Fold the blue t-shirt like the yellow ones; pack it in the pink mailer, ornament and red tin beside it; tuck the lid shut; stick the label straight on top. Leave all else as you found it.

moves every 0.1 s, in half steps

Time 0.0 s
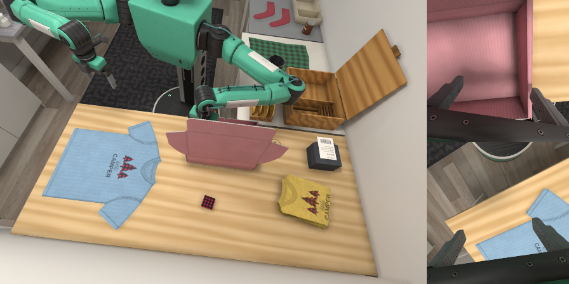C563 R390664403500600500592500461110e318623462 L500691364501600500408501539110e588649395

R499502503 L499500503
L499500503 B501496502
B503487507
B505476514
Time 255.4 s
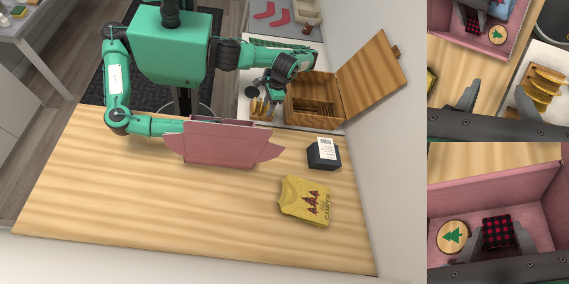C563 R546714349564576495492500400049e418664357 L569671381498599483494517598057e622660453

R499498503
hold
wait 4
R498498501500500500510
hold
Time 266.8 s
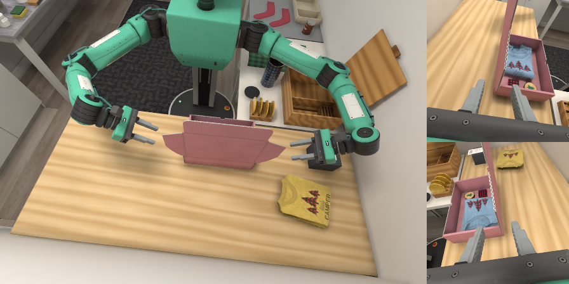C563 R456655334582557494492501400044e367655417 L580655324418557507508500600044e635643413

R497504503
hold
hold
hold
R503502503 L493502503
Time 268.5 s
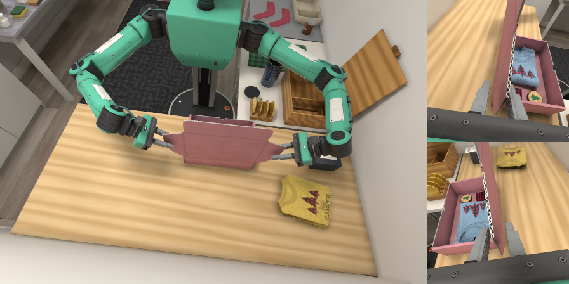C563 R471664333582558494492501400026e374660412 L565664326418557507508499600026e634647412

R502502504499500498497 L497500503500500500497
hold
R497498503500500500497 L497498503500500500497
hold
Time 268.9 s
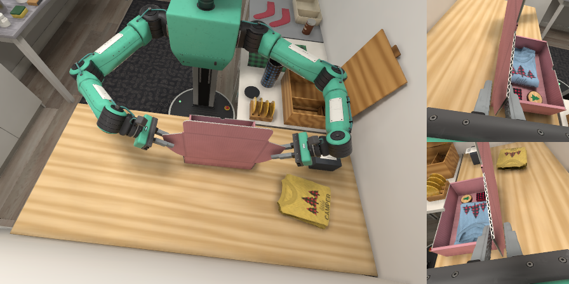C563 R471664333582557494492501400020e374660412 L565664326418557507508499600020e634647412

R496500502498500501497 L497500503500500500497
hold
R497500503500500500497 L497500503500500500497
hold
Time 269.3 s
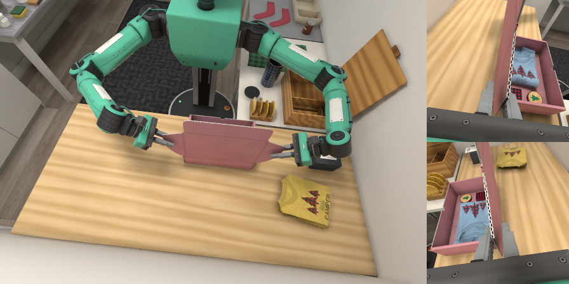C563 R471664333581558494492501400014e374660412 L565664326418557508508499600014e634647412

R499500503500500500497 L497500503499500498497
hold
R499500503499500498497 L497498503500500500497
Re515496489
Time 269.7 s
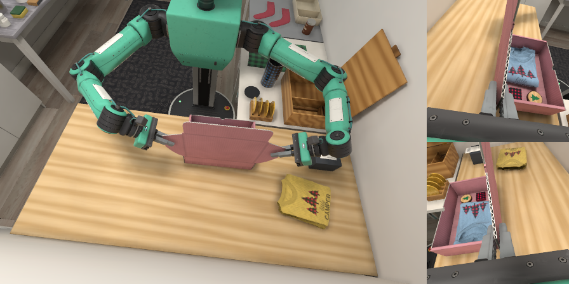C563 R471664333582557494492501400006e374660412 L565664326418557508508499600007e634647412

Le491498491
hold
R498500505500502500500 L498498505498498501500
R499500507500506500500 L498500505500494500500
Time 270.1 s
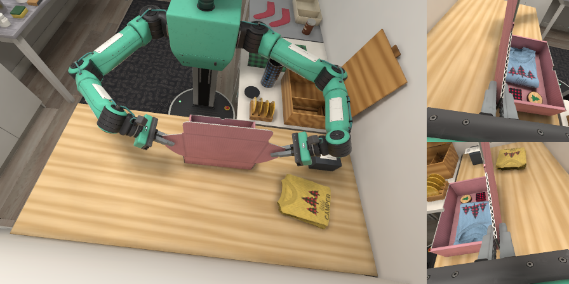C563 R471664333582557493491500400006e373659412 L564664326418557506507499600007e634647412

R497500508500512500500 L499500507500488500500
R498500510500516500500 L497500508500484500500
R500500513500520500500 L498500510500480500500
R500498513500524500500 L499498512500476500500
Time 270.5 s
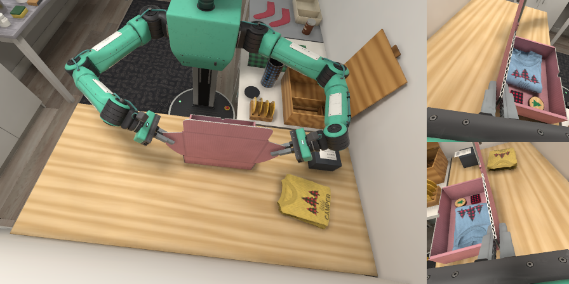C563 R472664335580557482478501402006e369658415 L564664327418557496494499600007e638647417

R501500513500528500500 L497498512499472498500e520500528
R501500513500528500500 L497498512499470498500e520498528
R502500514500528500500 L495498513500472500500e517500527
R501500513500530500500 L495498513500472500500e514498526
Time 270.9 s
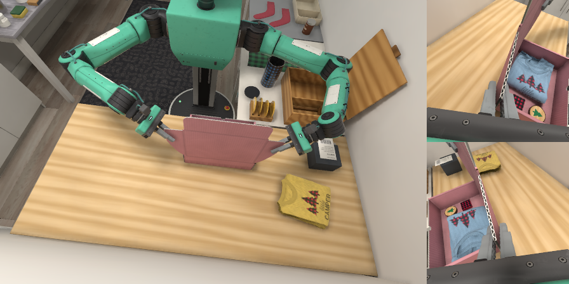C563 R472664337574558466458501409008e364654419 L564664329421558479473499596008e644646426

R503502512500528500500 L492500512500472500500
R505500511500528500500 L492498512500470500500
R508500512500528500500 L492496512500472500500
R508500512500528500500 L492498512500472500500
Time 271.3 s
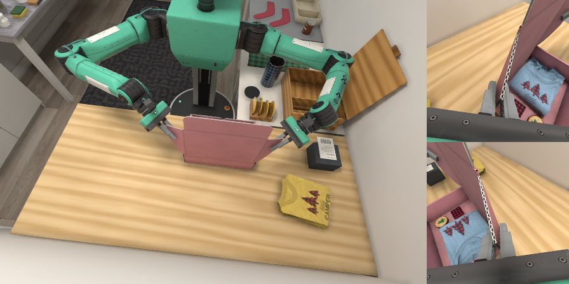C563 R473664339565558451440501420007e362650422 L564664331427558462453499588008e648646433

R505500511500530500500 L490500511499472498500
R507500510500530500500 L488498512499472498500
R507500510500528500500 L488498512500470500500
R507502510500528500500 L490500511500470500500
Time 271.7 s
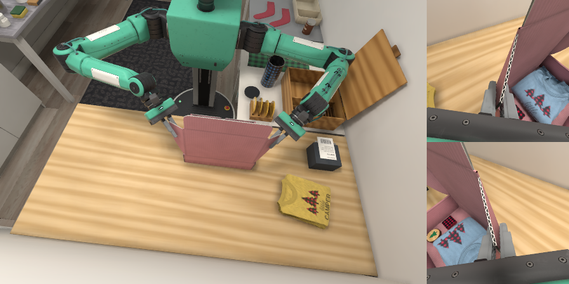C563 R475664341554558438424501435007e362647421 L562664333437558447435499576008e650645437

R508502507500530500500e532488470 L490500511500472500500
R510500507501530502500e537486465 L487498510499472498500
R508500507499530503500 L487498510499472498500
R508500507498528501500 L487500510502472499500
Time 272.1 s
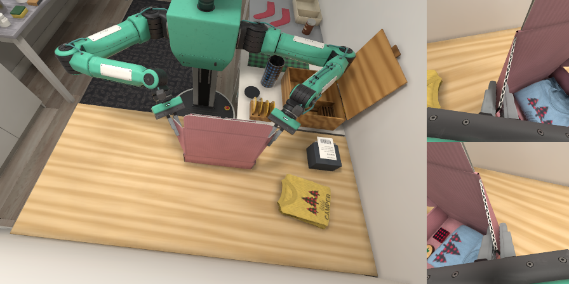C563 R477664342539558428412500453007e367644417 L561664335450558435421500561007e650644439

R507500506500528500500 L486502509502472499500
R510500507500530500500 L486500509499472498500
R510500507500530500500 L486500509499472498500
R511500504501530502500 L487500506500470500500
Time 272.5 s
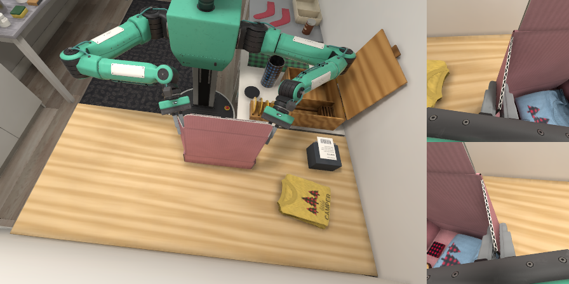C563 R479664343523557421404501472007e374643411 L559664336465558426410500543007e649643436

R508500503501530502500 L486500504502470499500
R508500503500530500500 L486500504501472497500
R508502503500530500500 L486500504499472498500e481490463
R511502504501528502500 L485500505500470500500e476488458
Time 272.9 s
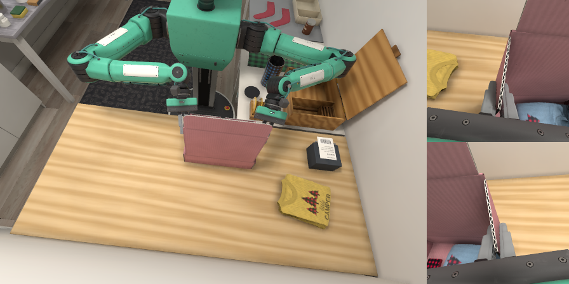C563 R481664343506557418400501494007e383641405 L557664337481558420403500523007e646641430

R511500504501528502500 L485500505500470500500e473490455
R510500502501530502500 L485500505499472498500
R511500499500530500500 L484500503502472499500
R512500501500528500500e567490473 L484500503502472499500
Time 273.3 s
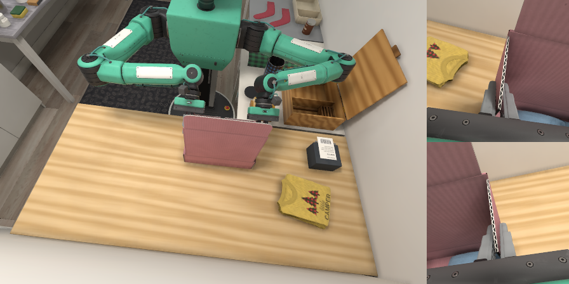C563 R483664343487557419401500516008e395639399 L555664337499558418400500500008e640638420

R512502501500526500500e563472480 L484500503502474499500
R512502501501522502500e561460485 L484500503500478500500
R510502502503518501500e552464489 L486500502500482500500
R507500501502512499500e541476492 L487500501501488497500
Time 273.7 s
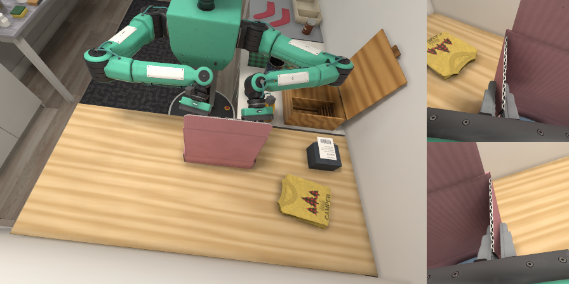C563 R485664342474558423405500532008e404631397 L553664337513558419401500484008e633636412

R505500502500508500500 L490500502501492497500
hold
hold
hold
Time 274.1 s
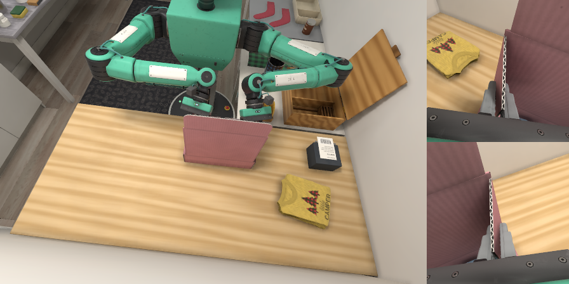C563 R485664342471557423406500535008e406629397 L553664337516558420402500481008e631635410

R503500505502498499508 L493500503500502500509
hold
R502500504500498500500
L496500502
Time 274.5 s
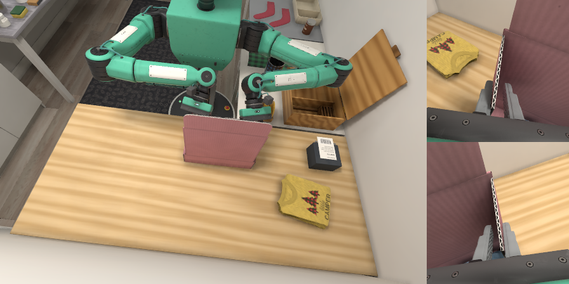C563 R485664342472558423406500534017e406630397 L552664337515557420402500482018e631635410

R499500503500500500511 L496500502500502500510
Re514500496
R499500503
hold
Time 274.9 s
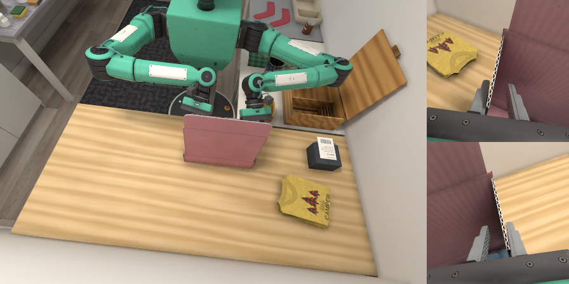C563 R485664342472558423406500534028e406629397 L552664337514558419402500482028e631635410

R499500503500500500510 L497500503502500499511
hold
hold
hold
R497500503500500500511 L496498502499498498510
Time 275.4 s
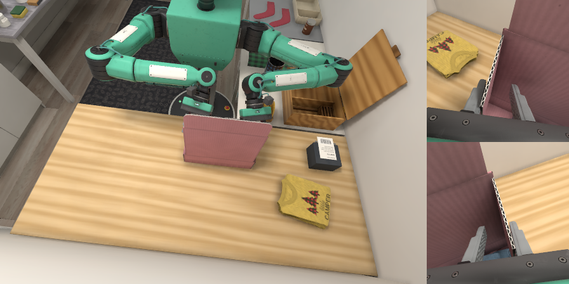C563 R485664342472558423406500534038e406629397 L552664337514558420402500482039e631635410

hold
L497500503500500500500
hold
R499500503500500500505 L499500503500500500506
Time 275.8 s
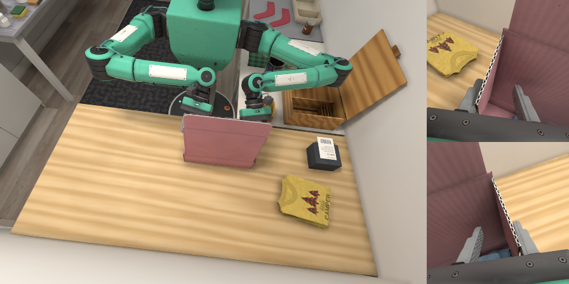C563 R485664342472558423406500534050e406629397 L552664337515558420402500482050e631635410

hold
hold
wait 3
R499500503500500500511 L497500503500500500510
hold
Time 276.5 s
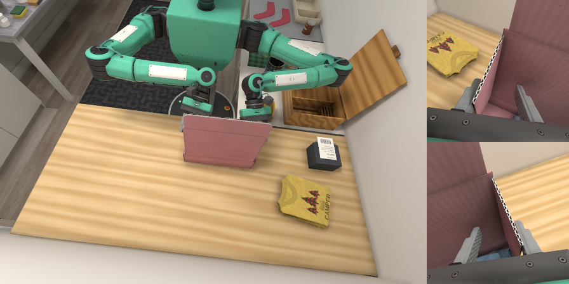C563 R485664342473558423406500534060e406629397 L552664337515558420402500482057e631635410

hold
L496498502
R497500503500500500511 L496498502500500500511
hold
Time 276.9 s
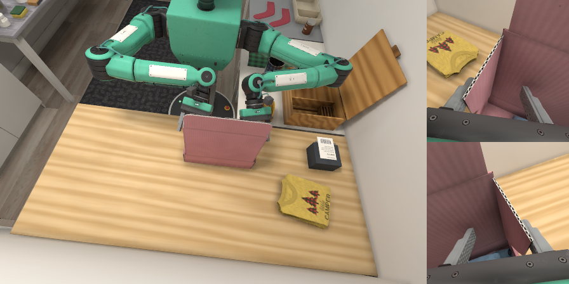C563 R485664342473558423406500534077e406629397 L552664337515558420402500482077e631635410

hold
hold
R499500503500500500505 L497500503499500498506
hold
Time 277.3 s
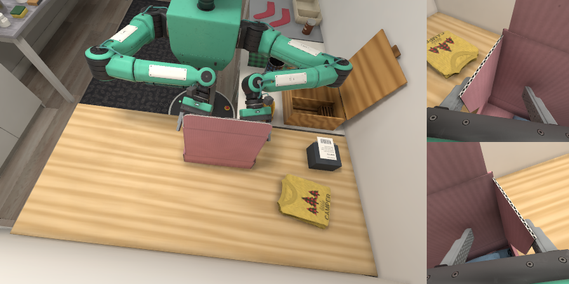C563 R485664342473558423406500534082e406629397 L552664337515558420402501482083e631635410

hold
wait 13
R496498511498496501504 L502496508498504501503
R492494517496492502510 L507494515496510502509
R488490526496486500500 L515492522495516503500
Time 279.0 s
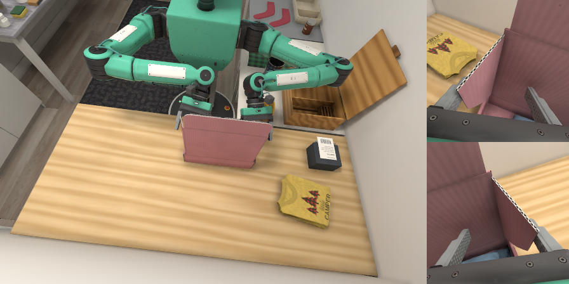C563 R485664344475557422405500531092e405628398 L553663338512557419401500486092e633636412

R484488532496482500506 L519488527495520503507
R481486535494478501500 L519484531495526503500
R480486538494474501500 L515478533495530498500
R481486535496472502500 L508474532497530493500
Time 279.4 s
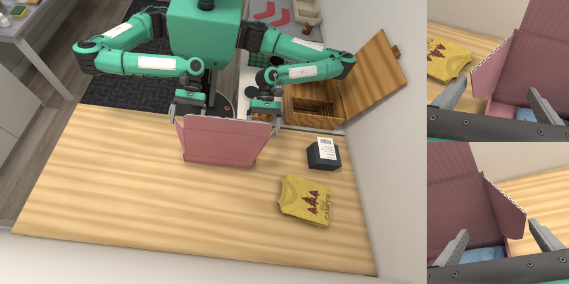C563 R482661351488553416401500515098e394627402 L558660344496554416400499504099e644639426

R482488533498470501497 L499468527499528487497
R484488527500472500500 L493464523501528484500
R486490526503474501497 L488460521503528483497e510490522
R489490525503476501500 L487458519505528482500e504484514
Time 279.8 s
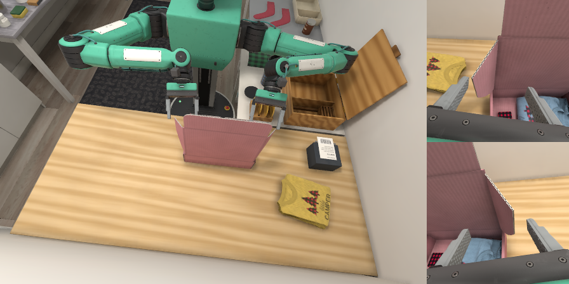C563 R478658356505553416400500493092e381628409 L557653349484555418404510526094e647638433

R489490525503476501497 L485454520507526481497
R490492520503476501500e468502521 L484454518508526483500
R489492518504476498497 L482452517508526483497
R489494518504476500500 L481454516507526481500
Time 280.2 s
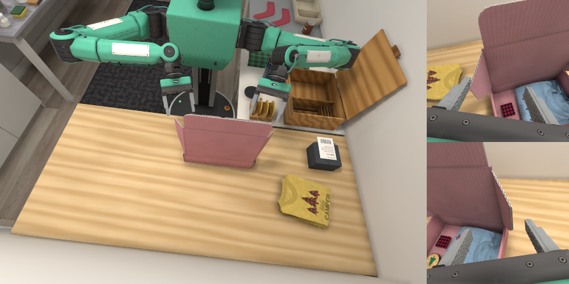C563 R477656361520555419403500476086e371628416 L554643352476562426413520545088e646633433

R490496516504476500497 L480456514507526481497
R488496512503476501500 L481458511507526481500
R486496509502474499497 L480460509507526481497
R485496507502474499500 L478464506508526483500
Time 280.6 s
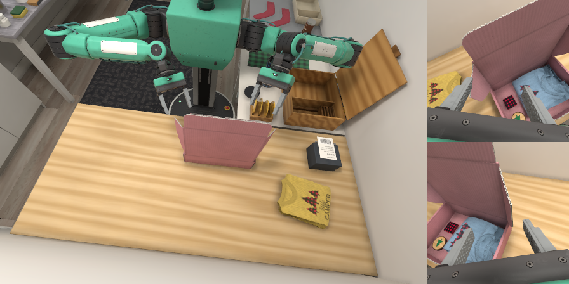C563 R475655363534557426409500458080e363631423 L551634355471570434427529562082e643627429

R483498506502474499497 L476466500508526483497
R485498505500474500500e481510520 L475466494505526482500
R485500505500476500497e484504518 L473464490505526482497
R485500505500474500500e487508515 L473466488505526482500e468474469
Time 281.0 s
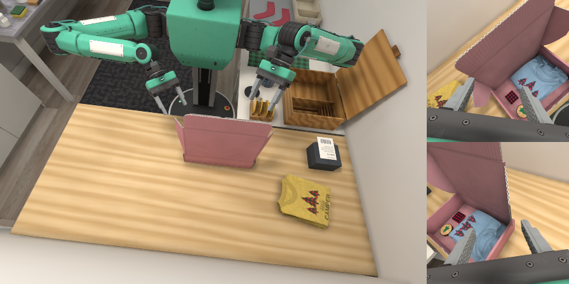C563 R472654364548558434419500441074e356633431 L546626353469577444445534577076e637621422

R484498503500474500497 L471468485505528482497e465472468
R483498501500472500500 L471470480505528482500
R483500501500472500497 L470474478506526484497
R482500499499470498500 L470478478506526484500
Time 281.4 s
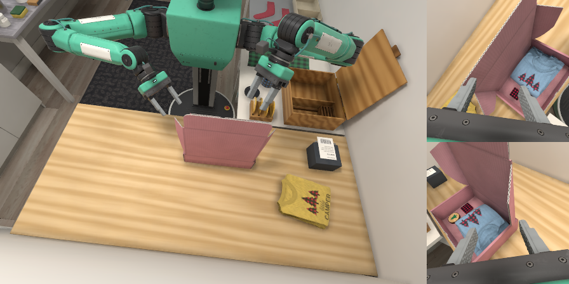C563 R468654363560558445433500426068e351635436 L540620349469583455467535588070e628614415

R482498499499468498497 L469482477505526482497
R482498499500468500500 L471488476504524485500
R484500499498468501497 L472496478504520485497
R486502498498466501500 L476500476505518487500
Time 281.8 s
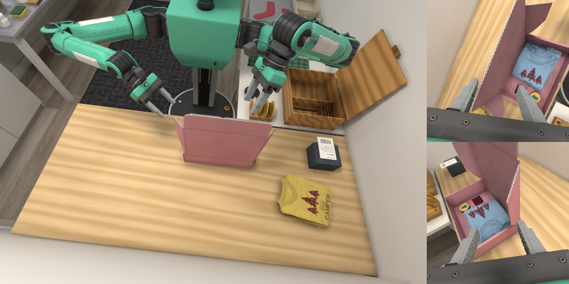C563 R465654363572558461452500412062e349640439 L534617343472589464488534593064e618610407

R484500494500466500497 L476502476504518489497
R483500492500468500500 L478506475502516490500
R485500491499468498497 L480508476502514490497
R487500491499470498500 L481508478501512493500
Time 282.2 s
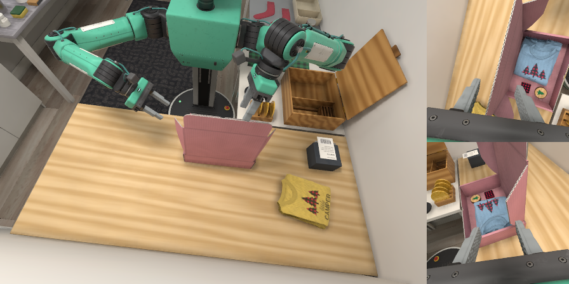C563 R462654361579557479475500403056e351646435 L530618337475592470503532595058e610609402

R488500492500476500497 L483508482501508493497e474502481
R491500495498482501500 L488508488500506496500e483502488
R493500499498486501497 L492506493499504498497
R496500500
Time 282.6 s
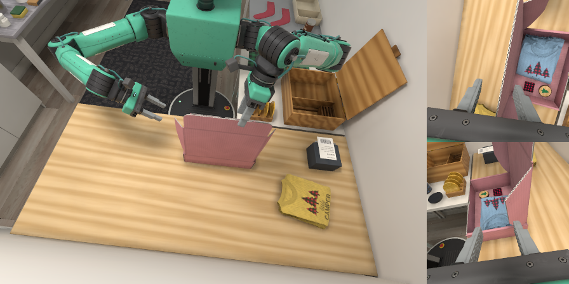C563 R460654359581557492490500401050e353649432 L527620333476593472509531595052e607608400

R498500501500498500497 L496500502500500500497
hold
R497500503500500500497 L497500503499500498497
L497500503
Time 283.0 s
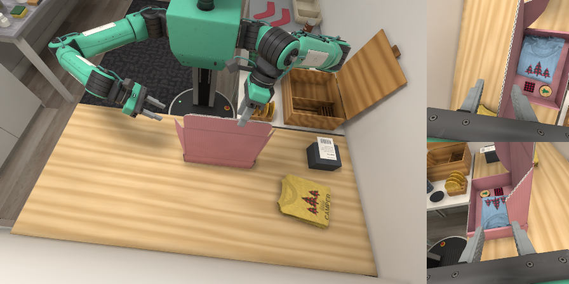C563 R460654359581557493491500400044e354649431 L527620333477593472509531595046e606608400

R496500502500502500497 L497500503500500500500
L497502503
R497500503499500498497 L499508503500500500495
L497516503502500499500
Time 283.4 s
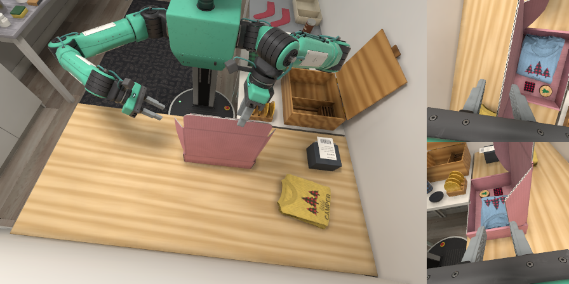C563 R460654359582557492490500400038e353649431 L527621333477593472509531595041e607608400

R499502503500500500497 L496524502503500501492
L496530502504500500500
R499500503500500500497 L499534503506500499492
L499532503508500498500
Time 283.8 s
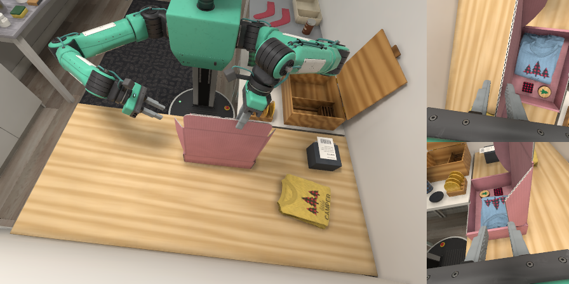C563 R460654359582557492490500400032e353649431 L527627333477594475509528596025e607611398

R497500503500500500497 L497528503508500498492
L496522502508500498500
R497500503500500500497 L496516502506500499493
L497510503504500500500
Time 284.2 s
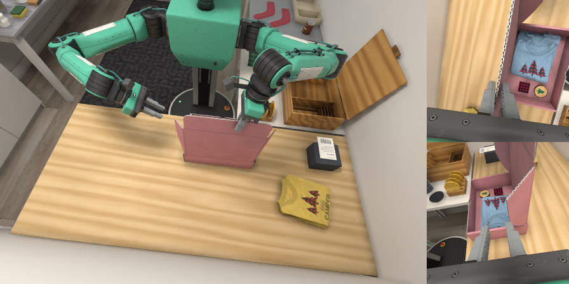C563 R460654359581557492490500400026e353649431 L527632333477595480509522597010e607613397

R499500503500500500497
L498502501500500500497
R496502502500500500497
R496500502
